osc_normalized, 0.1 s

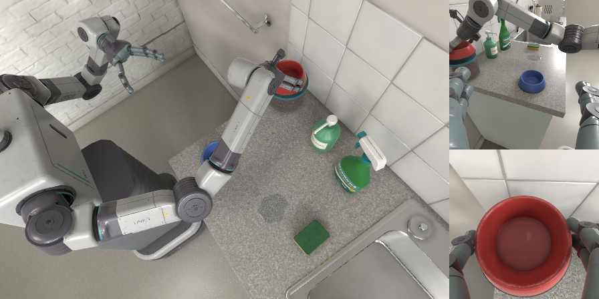R 844 -170 163, 72 8 -69, 11 -99 1, 111, tips 0 -66 146, 12 59 147, -12 65 146. L 451 68 273, 29 -91 -28, -95 -30 -2, 126, tips 0 75 145, 12 -74 147, -12 -74 147. Camera 461 -587 891, 8 40 -91, 82 -54 -17

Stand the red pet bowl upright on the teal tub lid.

[0.005, 0.003, -0.034, 0.000, 0.000, 0.000, -0.52, 0.000, 0.000, 0.000, 0.000, 0.000, 0.000, 0.000, 0.000, 0.000, -0.003, 0.000, 0.003, 0.000, 0.000, 0.000, -1.00, 0.000, 0.000, 0.000, 0.000, 0.000, 0.000, 0.000, 0.000, 0.000]
